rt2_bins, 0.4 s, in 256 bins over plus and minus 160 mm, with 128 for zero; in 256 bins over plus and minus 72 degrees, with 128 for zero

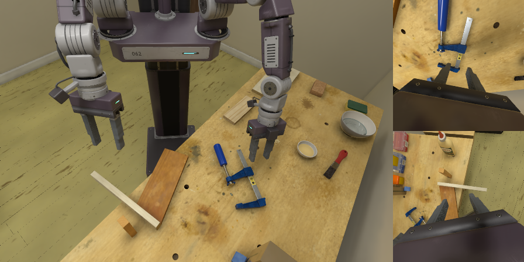R 544 -172 284, 32 1 -95, -33 -93 -12, 62. L 544 305 147, 33 1 -94, -15 99 -5, 46. Camera 887 4 776, -59 12 -80, 11 99 6

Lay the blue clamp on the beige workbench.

0 128 128 128 128 128 128 111 127 128 130 128 128 128 149
